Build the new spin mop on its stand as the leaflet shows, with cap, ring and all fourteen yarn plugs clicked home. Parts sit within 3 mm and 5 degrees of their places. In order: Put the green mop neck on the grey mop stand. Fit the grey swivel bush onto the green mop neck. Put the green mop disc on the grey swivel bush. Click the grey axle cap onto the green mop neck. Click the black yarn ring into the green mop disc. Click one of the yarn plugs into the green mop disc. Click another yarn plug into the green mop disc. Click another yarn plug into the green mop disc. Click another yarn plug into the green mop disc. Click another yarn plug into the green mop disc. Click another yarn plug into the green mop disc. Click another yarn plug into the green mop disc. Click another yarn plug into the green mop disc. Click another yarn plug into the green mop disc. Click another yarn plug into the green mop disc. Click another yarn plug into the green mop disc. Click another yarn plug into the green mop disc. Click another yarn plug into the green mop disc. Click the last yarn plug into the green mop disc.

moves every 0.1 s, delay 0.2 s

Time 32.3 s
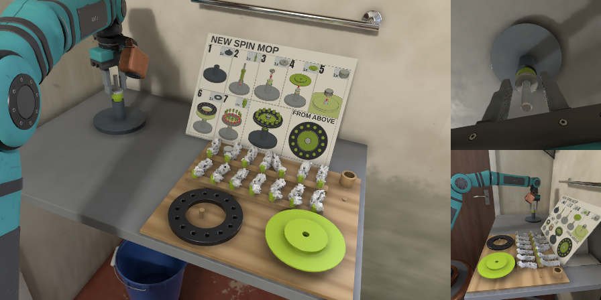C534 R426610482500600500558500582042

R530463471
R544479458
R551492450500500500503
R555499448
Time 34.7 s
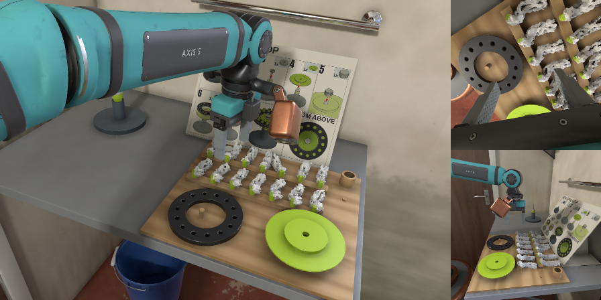C534 R511602399499600500558500582080

R556505447499500499504
R555505447
R554507448499500499504
R549516452
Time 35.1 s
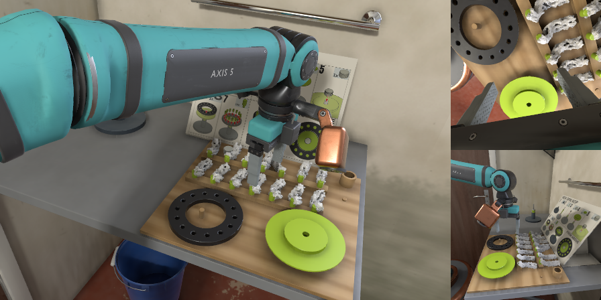C534 R528604383499600501558500582088

R541526460500500499506
R528530472
R516528484
R507520493
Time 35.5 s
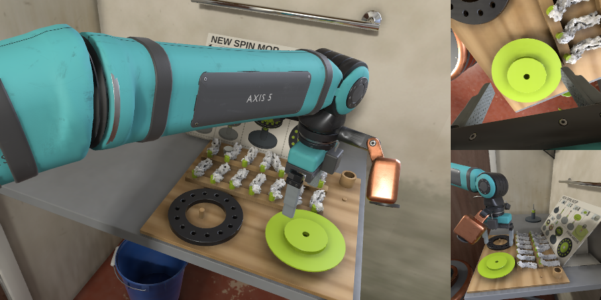C534 R543608368499600500558500582098

hold
hold
R499500499
hold
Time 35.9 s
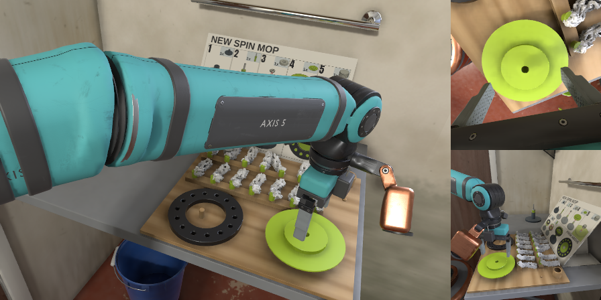C534 R547616365500600500558500582098

hold
hold
hold
R497499500
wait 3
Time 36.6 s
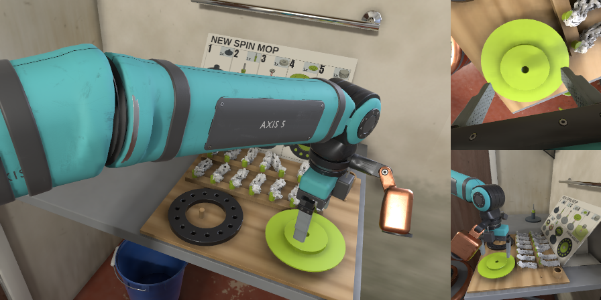C534 R547616365500600500558500582098

hold
R498505500
R498512499
R498520499
R499525499
R499525499
